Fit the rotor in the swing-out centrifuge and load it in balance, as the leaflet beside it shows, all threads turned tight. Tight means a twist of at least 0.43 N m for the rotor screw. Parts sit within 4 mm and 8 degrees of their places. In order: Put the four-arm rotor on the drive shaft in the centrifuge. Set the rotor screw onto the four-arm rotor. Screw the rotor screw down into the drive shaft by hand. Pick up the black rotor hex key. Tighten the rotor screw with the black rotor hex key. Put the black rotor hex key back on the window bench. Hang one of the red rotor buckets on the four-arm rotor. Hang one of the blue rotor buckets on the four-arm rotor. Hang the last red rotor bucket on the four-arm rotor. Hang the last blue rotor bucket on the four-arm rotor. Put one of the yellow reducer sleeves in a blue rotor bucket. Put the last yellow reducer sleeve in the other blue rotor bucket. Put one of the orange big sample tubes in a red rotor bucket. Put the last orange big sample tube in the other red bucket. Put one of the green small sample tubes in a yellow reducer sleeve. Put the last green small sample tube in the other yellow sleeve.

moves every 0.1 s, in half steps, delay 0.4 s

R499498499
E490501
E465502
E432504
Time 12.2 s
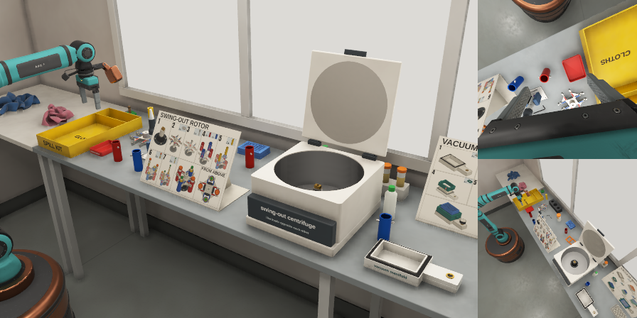C526 R336672751500600500431500573110

E401506
E384507
E386507
E407506
E441504
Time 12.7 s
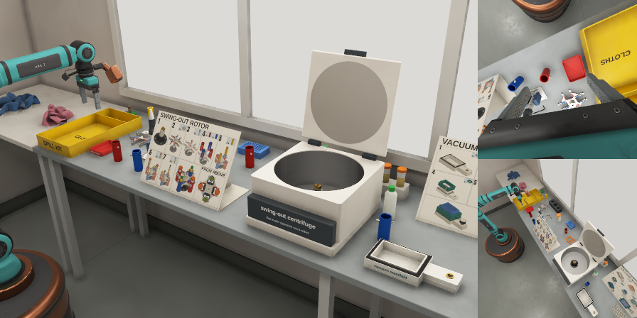C526 R336672751500600500431500573110

hold
hold
hold
hold
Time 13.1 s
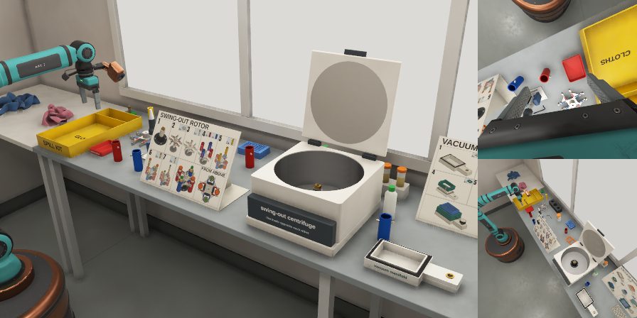C526 R336672751500600500431500573110

hold
hold
E502501
E516508
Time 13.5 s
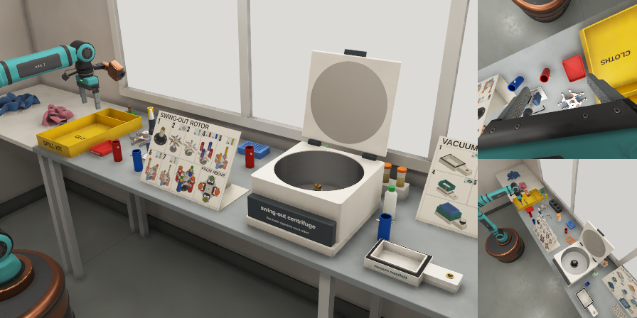C526 R336672751500600500431500573110

E543521
E578537
E610553
E633564
E644570
E641569
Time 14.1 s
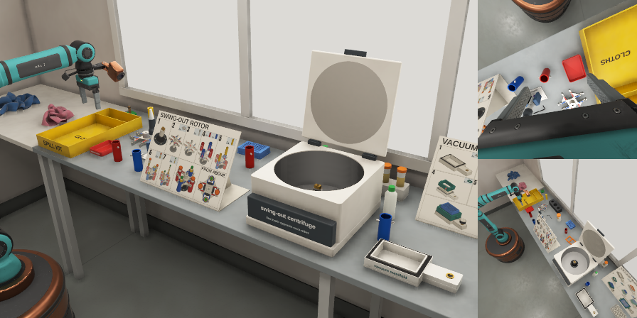C526 R336672751500600500431500573110

E626561
E599548
E563530
hold
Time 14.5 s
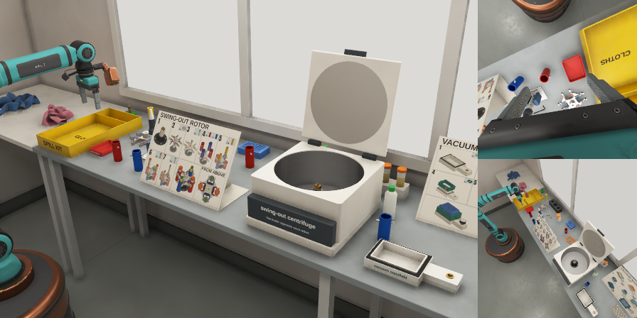C526 R336672751500600500431500573110

hold
hold
hold
hold
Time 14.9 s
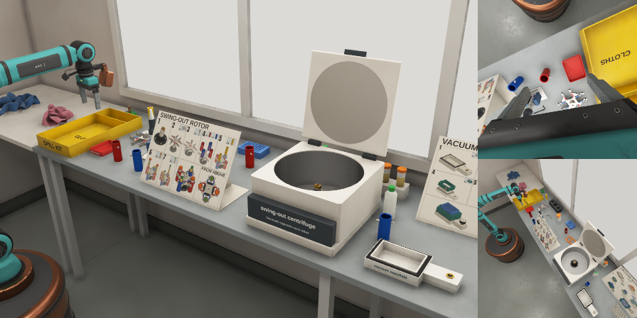C526 R336672751500600500431500573110

hold
R510508512500496500460
R525518529500490500460
R545534554500484500460
R562546574500478500476
R580558593500472500500
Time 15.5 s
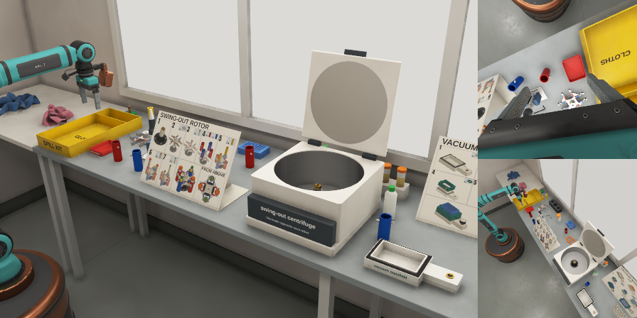C526 R336672751500600500431500573110

R591566607500468500500
R599572615500466500500
R602574621502464499500
R604574622502460499500
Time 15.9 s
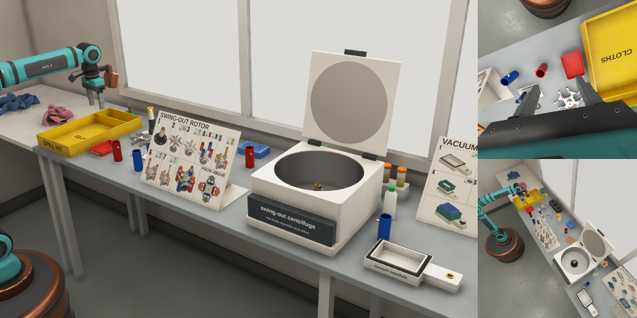C526 R342676757500600500427500568065

R604574621502456499500
R600574616502454499500
R594574605502452499500
R576572584502454499500
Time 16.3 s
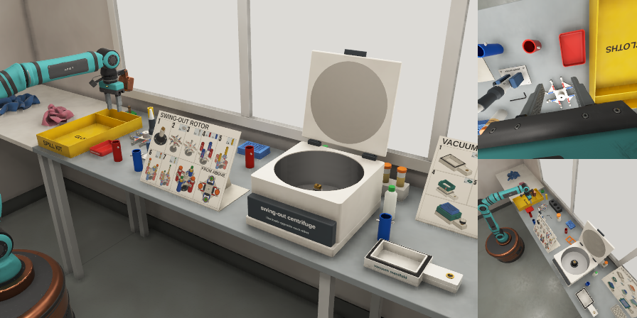C526 R359688777500600499414500552052

R555570562500458500500
R533566537500470500500
R516556519502480500500
R507540507
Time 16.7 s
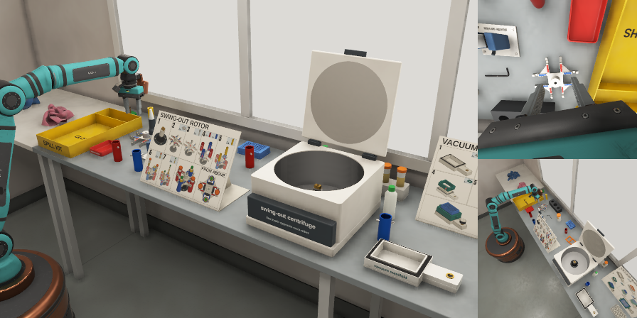C526 R373699793500600500405500532052

hold
hold
R498500498500500500500
hold
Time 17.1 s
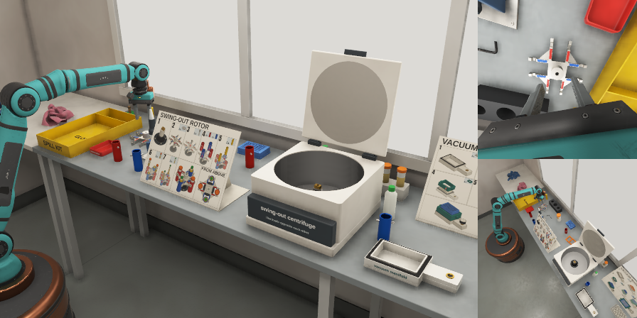C526 R380710802500600500401500513052

R498498498
hold
hold
hold
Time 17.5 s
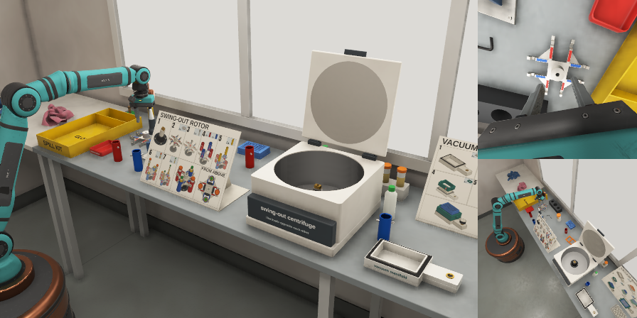C526 R380712802500600500401500512052

R498496498
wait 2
R500512498
R500530498
R498550498
R498562498
R498566498
R498566498
R498556498
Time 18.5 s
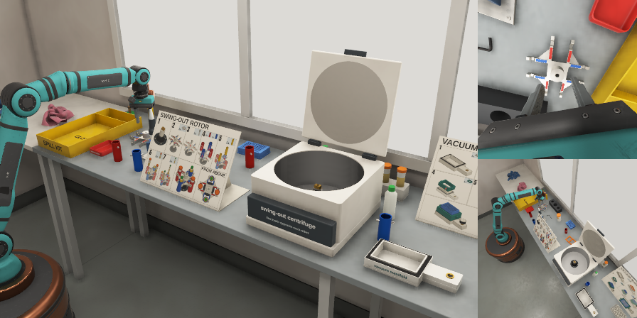C526 R380715802500600500401500512052

R498546498
R500528498
hold
hold
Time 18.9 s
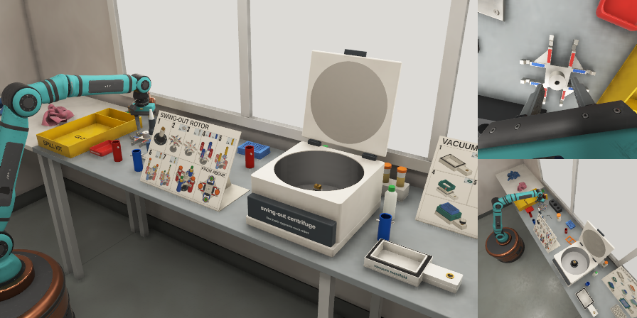C526 R380725802500600500401500512052

hold
hold
R498496500500500500460
R498496500500500500460
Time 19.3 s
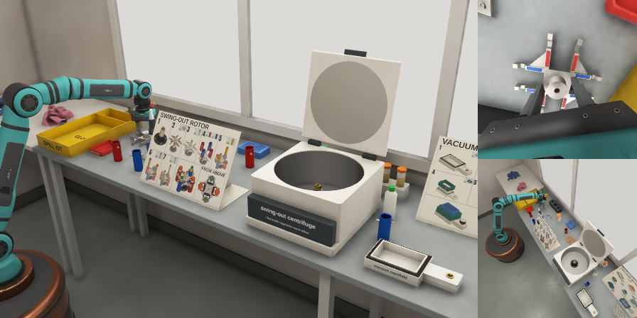C526 R380730802500600500401500512052

R498496498500500500460
R498498498500500500490
R500498498500500500490
R500498498500500500490
hold
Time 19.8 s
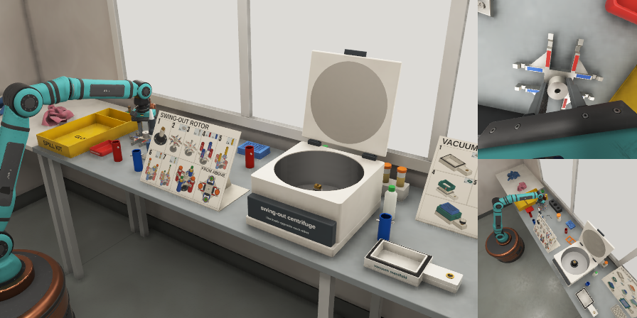C526 R380730802500600500401500512035

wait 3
R498474498
R498450498
R498412496
R497382492
R498352484
R497334474
R495324456
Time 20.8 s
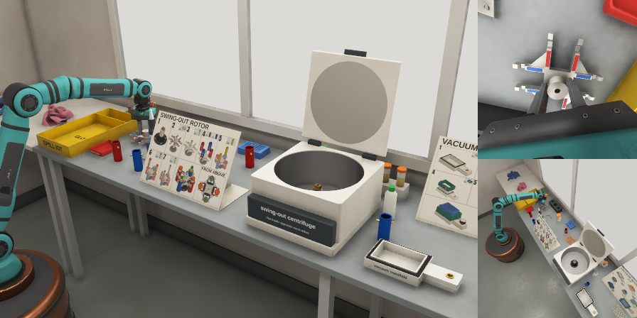C526 R380727802500600500401500512036

R495322440
R493328424
R494332414
R493336408
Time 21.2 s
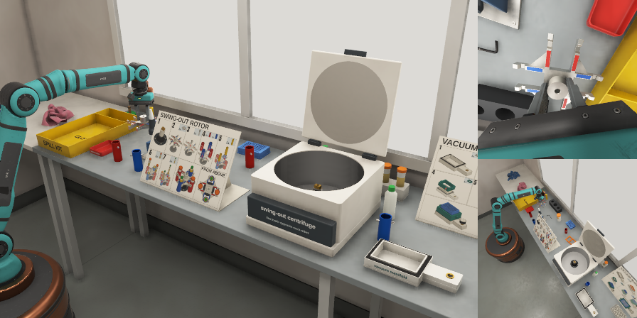C526 R380705799500600500401500512036

R495344408
R494358418
R496374430
R498398448
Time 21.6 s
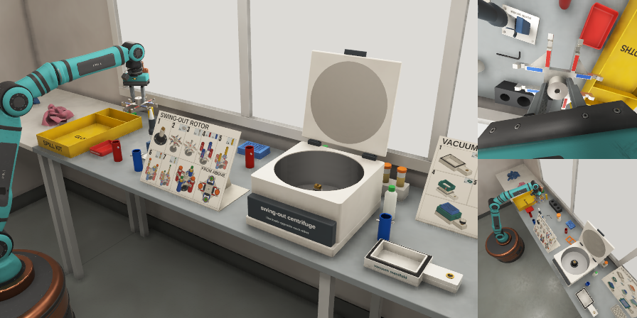C526 R379676786500600500401500512036

R498422464
R499450478
R499472488
hold
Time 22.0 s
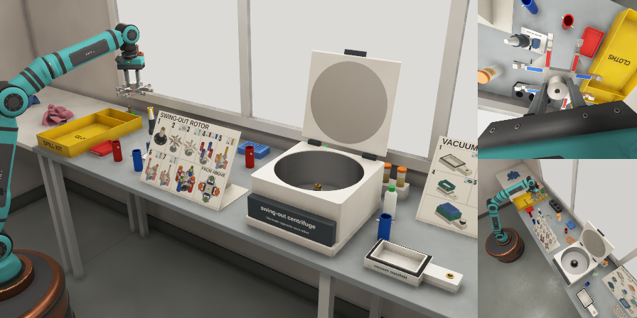C526 R378656775500600500401500512036

hold
hold
hold
B502497500
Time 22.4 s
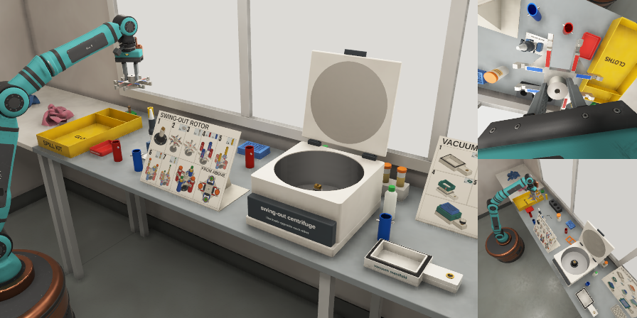C526 R379651772500600500401500512036

B504491500
B507484500
B510478500
B514472500
B517466500
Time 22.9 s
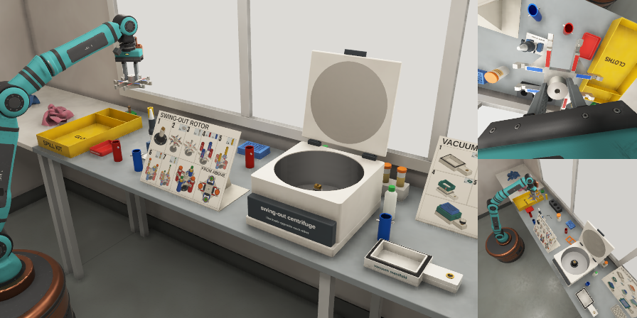C526 R380650772500600500401500512036

B519460500
B521455500
B523450499
B526446499
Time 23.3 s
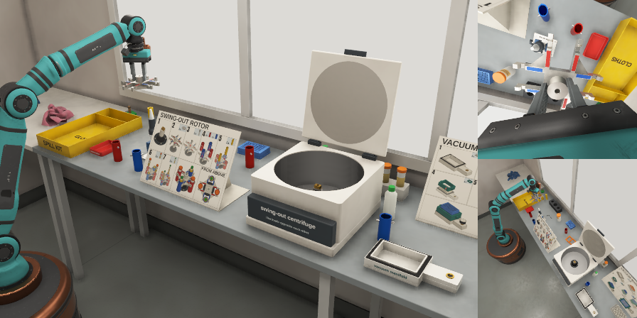C526 R392651767500600500401500512036

B527443500
B529440500
B530437499
B531435499
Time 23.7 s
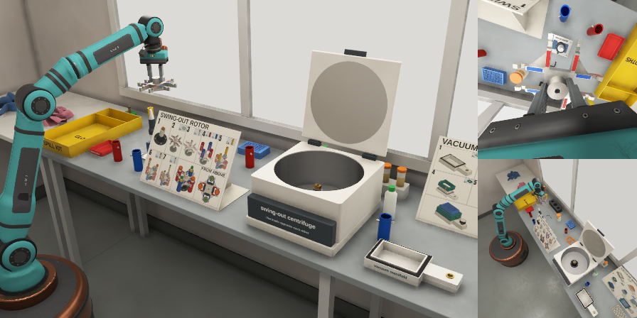C526 R413650758500600500401500512036

B531434500
B532433500
B532433499
B531434499
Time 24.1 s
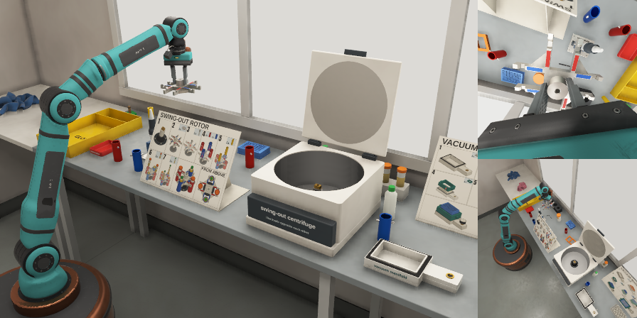C526 R441651747500600500401500512036

B530436500
B529438500
B529441500
B527444499
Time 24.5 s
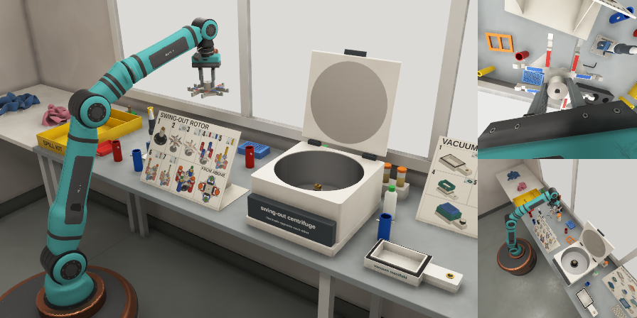C526 R471651736500600500401500512036

B525447499
B523451500
B521457500
B518462500
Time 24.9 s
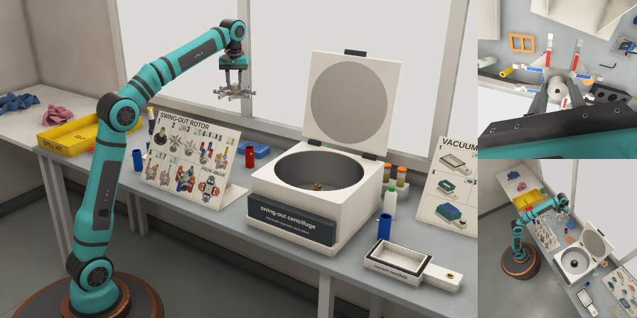C526 R497651725500600500401500512036

B515468500
B513473500
B510480499
B507486500
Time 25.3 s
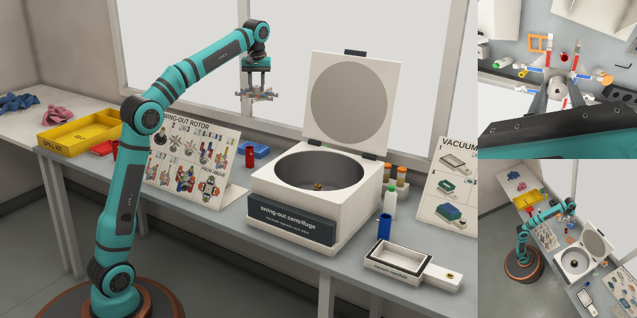C526 R517651717500600500401500512036

B503493500
hold
hold
hold
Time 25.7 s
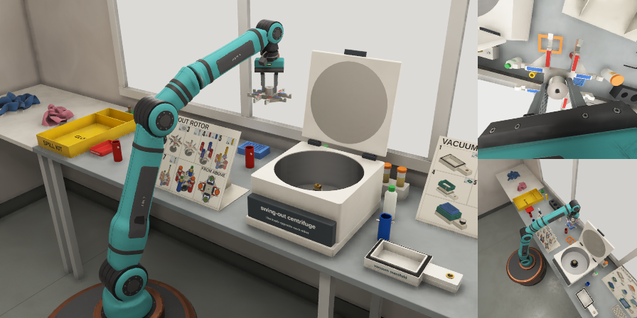C526 R526651713500600500401500513036

hold
R495496478
R494498452500502500500
R492498418500510500500
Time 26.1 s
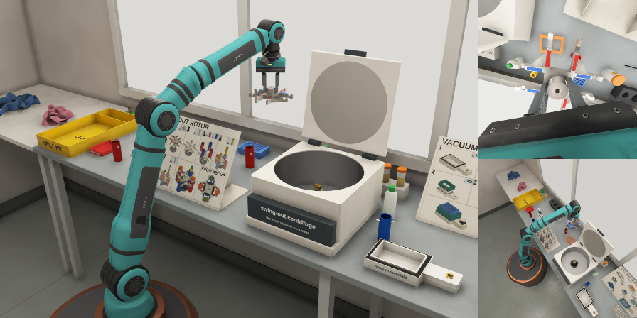C526 R527650713500600500401500512036

R494500390500522500500
R501502365500538500500
R508506344500550500500
R518508332500560500500
